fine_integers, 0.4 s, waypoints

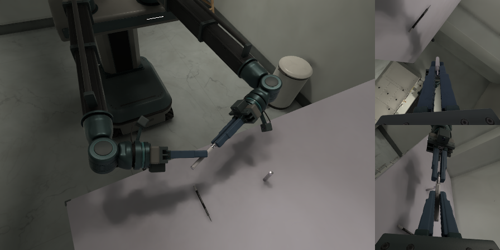R 973 -38 129, 28 94 -20, 52 3 86, 9. L 962 20 134, 34 -92 -18, 65 10 75, 8. Camera 1186 -230 643, -49 32 -81, 44 89 8
97345,-3764,12902,-9024,-21420,-18944,943,96189,2022,13365,15164,8831,-2519,833

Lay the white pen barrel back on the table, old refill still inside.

97326,-3741,12875,-9037,-21420,-18947,0,96178,2054,13401,10099,15361,-9050,32
